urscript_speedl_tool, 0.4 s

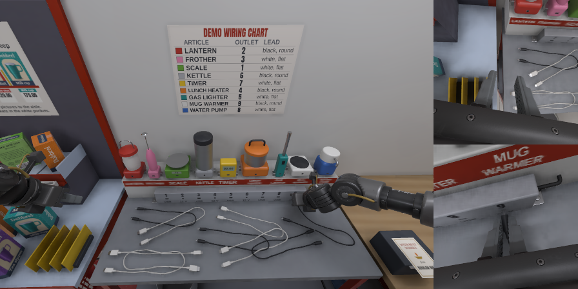R 342 653 494, -1 82 57, 100 0 2, 10. L -429 447 345, 10 86 51, 98 0 -19, 30. Base. Head -3 36. Camera 694, 0 59 81, 100 0 0

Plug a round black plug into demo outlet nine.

speedl(in_tool([0.026, 0.000, 0.019, 0.00, 0.00, 0.00]), a=5) # right
rq_move(255) # right
speedl(in_tool([-0.001, -0.001, 0.000, 0.00, 0.00, 0.00]), a=5) # left
rq_move(186) # left
set_base([0.000, 0.000, -0.002])
set_head([0.00, 0.00])
